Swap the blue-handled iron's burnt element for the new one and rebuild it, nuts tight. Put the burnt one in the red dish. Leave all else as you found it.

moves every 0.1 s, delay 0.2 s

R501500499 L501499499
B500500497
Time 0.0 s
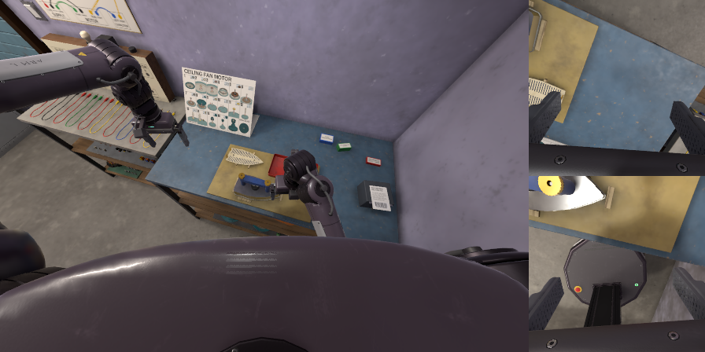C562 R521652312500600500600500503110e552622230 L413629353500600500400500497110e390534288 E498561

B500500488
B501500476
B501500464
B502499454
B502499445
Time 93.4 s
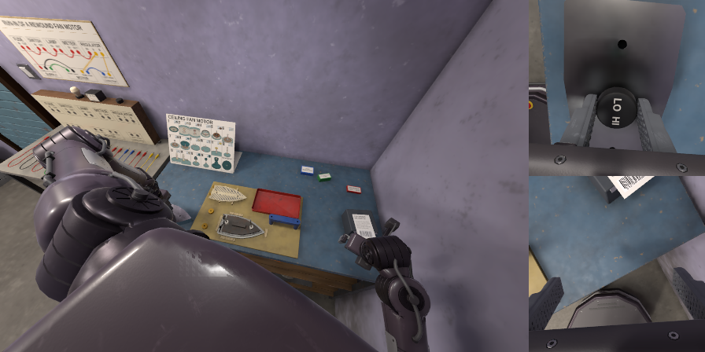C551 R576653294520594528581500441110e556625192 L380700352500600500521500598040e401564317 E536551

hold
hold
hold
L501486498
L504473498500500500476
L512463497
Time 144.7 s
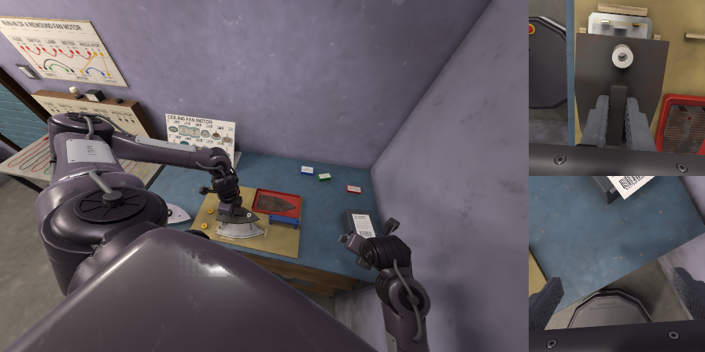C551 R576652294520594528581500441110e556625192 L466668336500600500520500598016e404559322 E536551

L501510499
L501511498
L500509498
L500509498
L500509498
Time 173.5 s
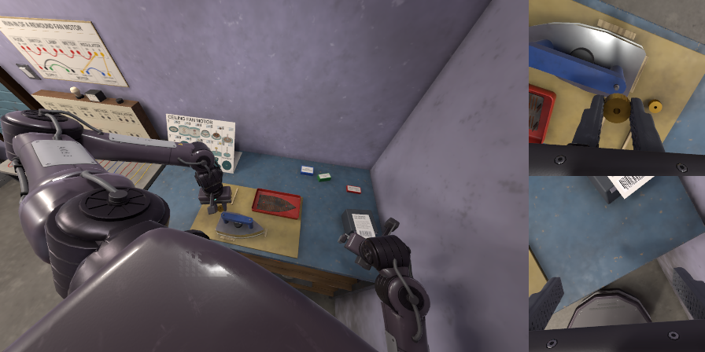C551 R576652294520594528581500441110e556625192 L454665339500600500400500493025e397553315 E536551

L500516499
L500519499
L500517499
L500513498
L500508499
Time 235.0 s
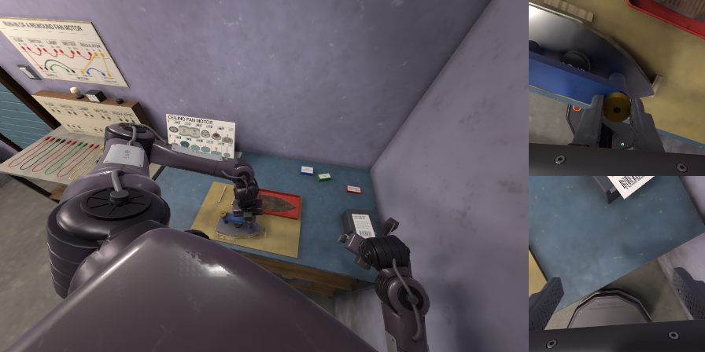C551 R575653294520594528581500441110e556625192 L483677333500600500599500485025e418570330 E536551

L500500499500559500500
L500500499500559500500e505495504
L501500499500558500500
L501500499500558500500
L501500499500558500500
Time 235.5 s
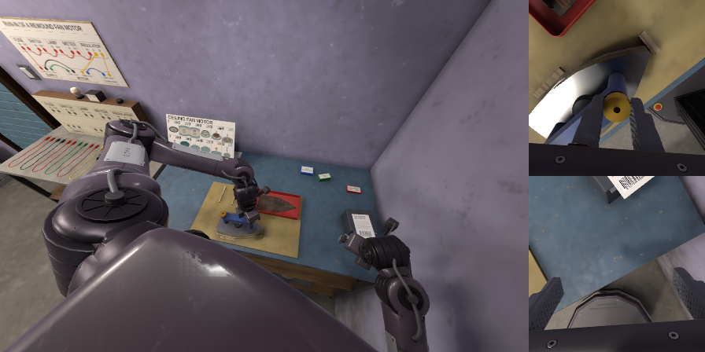C551 R575653294520594528581500441110e556625192 L483677333500600500530500405025e420568331 E536551

L501500499501558500500
L501500499501559500500
L501500499500555500511e504495504
L501500498500534500500
hold
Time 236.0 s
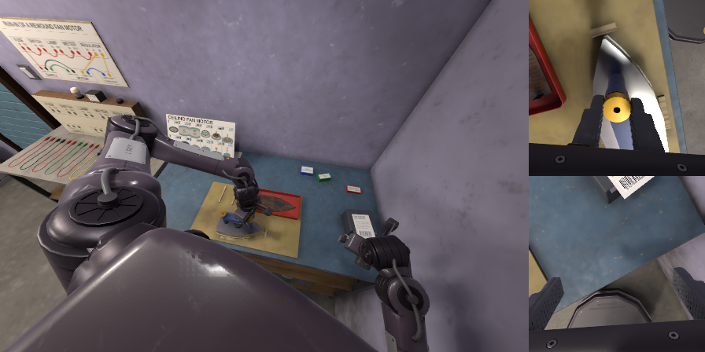C551 R575653294520594528581500441110e556625192 L483677333500600500429500430025e421566332 E536551

hold
L500499499
hold
hold
hold
L500499499501476500500
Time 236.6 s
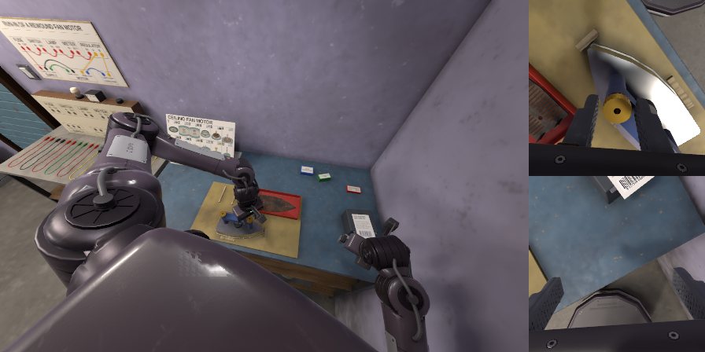C551 R575653294520594528581500441110e556625192 L483677333500600500416500445036e421566333 E536551

L500499499501451500500
L500499498500442500500
L500499499500442500500
L500499499500442500500
L500499499500442500500e499503499
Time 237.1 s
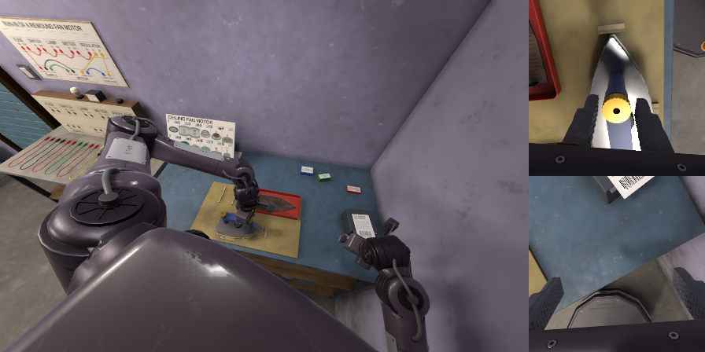C551 R575653294520594528581500441110e556625192 L483677333500600500482500402036e420568331 E536551

L500499499500441500500
L500499499501441500500
L500500498501442500500
L500499498500442499500e500502499
L500499499500442500500
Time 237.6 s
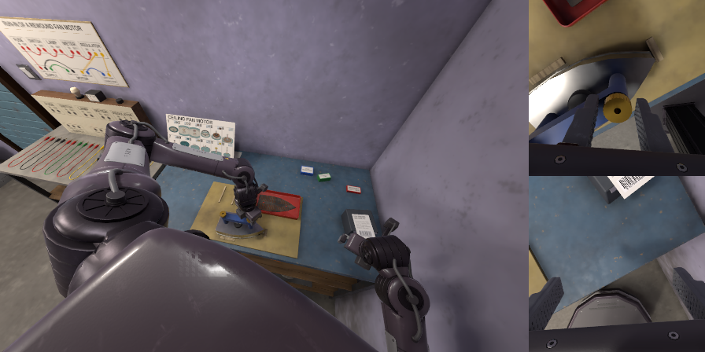C551 R575653294520594528581500441110e556625192 L483677333500600500580500440036e419570330 E536551

L501499499500442500500
L501500498500442500500
L500499499500442500500
L500499499500442500500
L500499498500441500500e500502499
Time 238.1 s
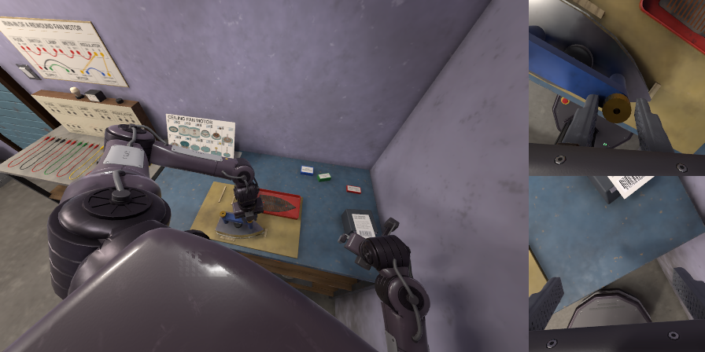C551 R575652294520594528581500441110e556625192 L483677333500600500589500545036e418572329 E536551

L500499498500441500500
L500499499501442500500
L500500499500442500500
L501499498500442500500
L500499498500442500500
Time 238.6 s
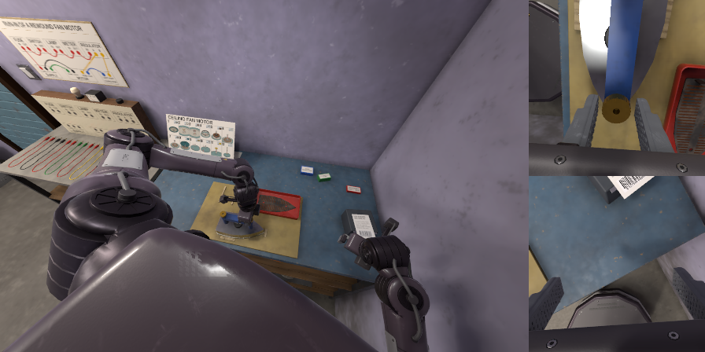C551 R575653294520594528581500441110e556625192 L483677333500600500499500600036e417574328 E536551

L500499498500442500500e500502500
L500499499500442500500
L501499500500442500500
L500499499500441500500
L500499498501445500464
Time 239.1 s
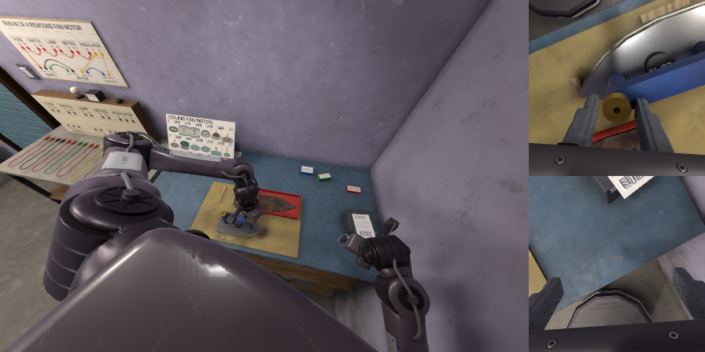C551 R575652294520594528581500441110e556625192 L483677333500600500410500543036e416575327 E536551

L500499498500466500500
hold
hold
L500500499501500500500
hold
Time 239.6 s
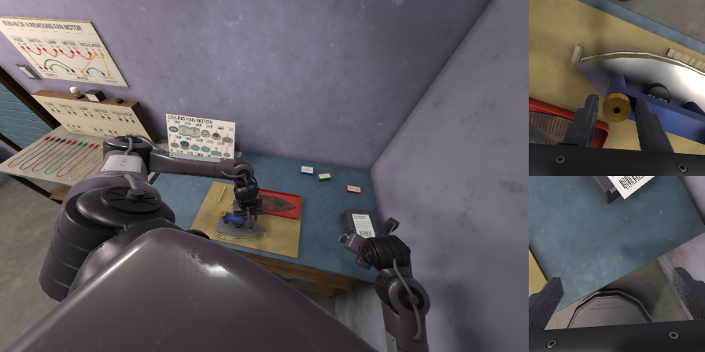C551 R575652294520594528581500441110e556625192 L483677333500600500400500492026e416576326 E536551

L500499499500504500500
L500499499500525500500
L500499499500547500500e503495504
L500500499500556500500
L500500499500558500500
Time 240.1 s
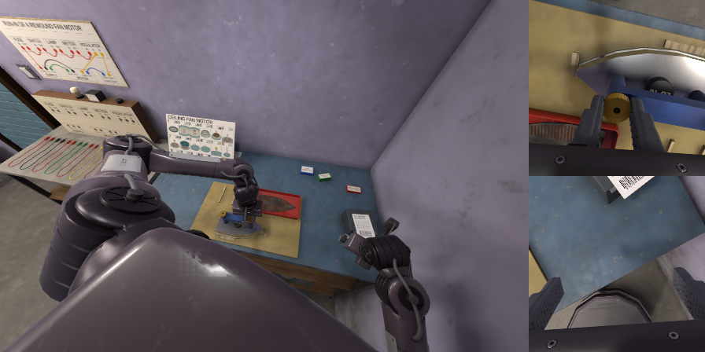C551 R575652294520594528581500441110e556625192 L483677333500600500404500529025e416575327 E536551

L500500499500558500500
L500500499500559500500
L500500499500559500500
L500499499500558500500e503495504
L500499499500558500500
